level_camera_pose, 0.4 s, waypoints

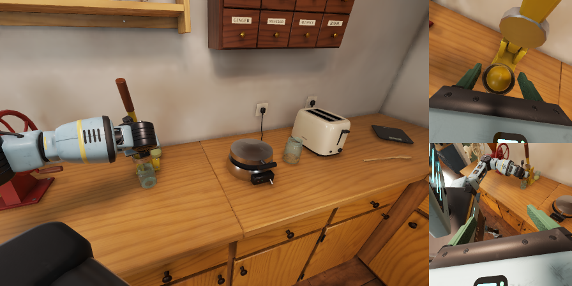R 206 -27 121, -78 56 28, 32 -1 95, 110. L -291 372 578, -41 64 65, 85 1 53, 80. Camera 1455, 0 51 86, 100 0 0
R552493280422556528532499595110 L427593395459564565585501553080

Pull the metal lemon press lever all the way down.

L429591392
